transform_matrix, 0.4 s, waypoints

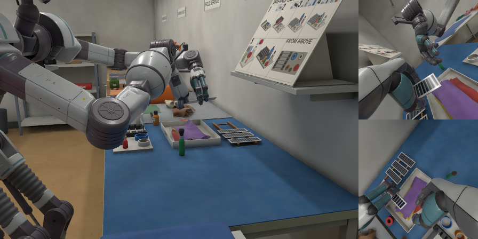R 613 293 196, -20 81 -56, 49 -41 -77, 28, tips 22 34 153, 30 82 155, 6 82 154. L 705 379 171, 24 -33 -91, -22 90 -38, 48, tips 21 -23 153, 30 -92 154, 6 -92 155. Base. Camera 847 -1097 455, -16 96 -25, 99 16 -2
right matrix: 0.849 0.490 -0.197 0.613 0.423 -0.410 0.808 0.293 0.316 -0.769 -0.555 0.196; gripper: 0.028; thumb: 0.022 0.034 0.153; index: 0.030 0.082 0.155; middle: 0.006 0.082 0.154
left matrix: -0.947 -0.219 0.236 0.705 -0.290 0.898 -0.330 0.379 -0.139 -0.381 -0.914 0.171; gripper: 0.048; thumb: 0.021 -0.023 0.153; index: 0.030 -0.092 0.154; middle: 0.006 -0.092 0.155
base: 0.000 0.000 0.000

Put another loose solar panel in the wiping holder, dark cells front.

right matrix: 0.946 0.302 -0.115 0.641 0.237 -0.406 0.882 0.288 0.220 -0.862 -0.456 0.198
left matrix: -0.940 -0.201 0.274 0.688 -0.298 0.876 -0.380 0.361 -0.164 -0.439 -0.884 0.180; gripper: 0.034; thumb: 0.022 -0.029 0.152; index: 0.030 -0.088 0.155; middle: 0.006 -0.089 0.154
